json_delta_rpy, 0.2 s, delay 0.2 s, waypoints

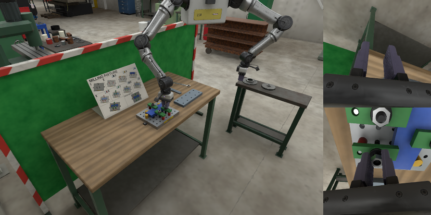R 414 -377 978, 1 0 -100, -62 -78 -1, 18. L 249 280 1040, 0 0 -100, 79 -62 0, 28. Base. Camera 1518 -625 1739, -81 16 -57, 20 98 -1

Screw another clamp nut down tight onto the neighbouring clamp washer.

{"right": {"position": {"x": -0.4, "y": 0.4, "z": -3.5}, "rotation": {"roll": 0.0, "pitch": -0.2, "yaw": -0.3}, "grip": 0.00}, "left": {"position": {"x": 0.2, "y": 0.2, "z": -0.7}, "rotation": {"roll": -0.3, "pitch": -0.5, "yaw": 0.0}}}
